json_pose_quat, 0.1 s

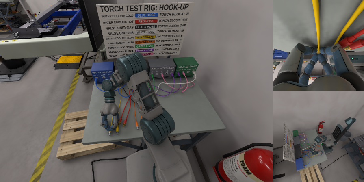R 315 285 24, -71 7 -70, -56 -66 50, 7, tips 0 -18 155, 18 0 156, 0 8 151, -9 0 151. Base. Head -6 49. Camera 18 156 687, 66 -7 -75, -10 -100 0
{"arm": {"position": [0.315, 0.285, 0.024], "rotation": [0.130, 0.833, -0.392, -0.367], "gripper": 0.007, "thumb": [0.000, -0.018, 0.155], "index": [0.018, 0.000, 0.156], "middle": [0.000, 0.008, 0.151], "ring": [-0.009, 0.000, 0.151]}, "base": [0.000, 0.000, 0.000], "head": [-0.100, 0.849]}

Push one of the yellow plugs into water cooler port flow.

{"arm": {"position": [0.315, 0.285, 0.026], "gripper": 0.000, "thumb": [0.000, -0.001, 0.145], "index": [-0.010, 0.000, 0.137], "middle": [0.000, -0.009, 0.139], "ring": [0.009, 0.000, 0.138]}, "base": [0.000, 0.000, -0.001], "head": [-0.101, 0.849]}
